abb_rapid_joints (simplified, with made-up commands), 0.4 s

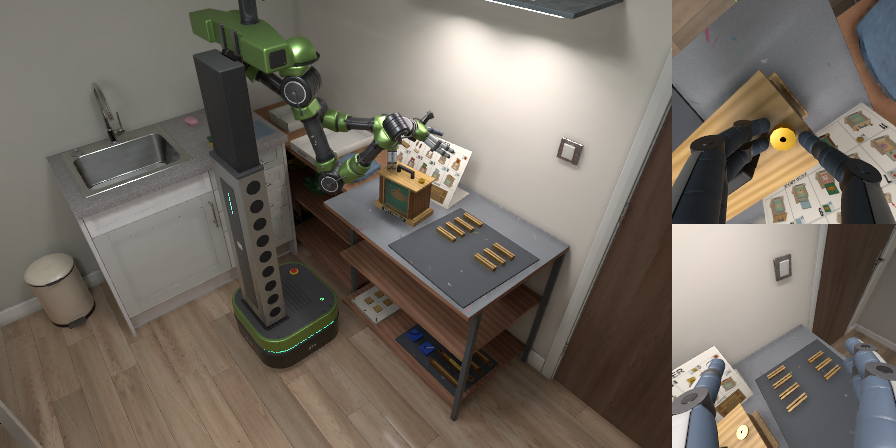R joints 56 10 133 57 -94 77, 472 -560 450, 71 -50 -50, -57 -82 0, 126, tips 0 -75 146, 12 74 147, -12 74 147. L joints -56 48 45 -39 -103 -79, 493 -261 209, 0 0 -100, 63 78 0, 31, tips 0 25 145, 12 -23 147, -12 -23 147. Torso joints 734. Base. Camera -762 -1573 1331, 45 63 -63, 79 -61 -4
T_ROB_R: MoveAbsJ [55.9,10.3,132.6,57.1,-94.0,77.1], v10, fine, tool0;
T_ROB_R: g_MoveTo 126.1;
T_ROB_R: Set_thumb [0.0,-74.9,145.6];
T_ROB_R: Set_index [11.5,73.7,146.7];
T_ROB_R: Set_middle [-11.5,73.7,146.7];
T_ROB_L: MoveAbsJ [-55.6,47.8,45.4,-39.1,-102.9,-79.0], v10, fine, tool0;
T_ROB_L: g_MoveTo 30.8;
T_ROB_L: Set_thumb [0.0,24.6,145.4];
T_ROB_L: Set_index [11.5,-23.3,146.9];
T_ROB_L: Set_middle [-11.5,-23.4,146.9];
Set_torso [734.4];
Set_base [0.0,0.0,0.0];

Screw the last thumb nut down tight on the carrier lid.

T_ROB_R: MoveAbsJ [56.0,10.3,132.6,57.1,-94.1,77.1], v10, fine, tool0;
T_ROB_R: Set_index [11.5,73.6,146.7];
T_ROB_R: Set_middle [-11.5,73.6,146.7];
T_ROB_L: MoveAbsJ [-55.4,49.8,41.6,-38.3,-105.2,-73.3], v40, fine, tool0;
T_ROB_L: g_MoveTo 31.4;
T_ROB_L: Set_thumb [0.0,24.8,145.5];
T_ROB_L: Set_index [11.5,-23.6,146.8];
T_ROB_L: Set_middle [-11.5,-23.7,146.9];
Set_base [-0.1,-0.2,0.0];
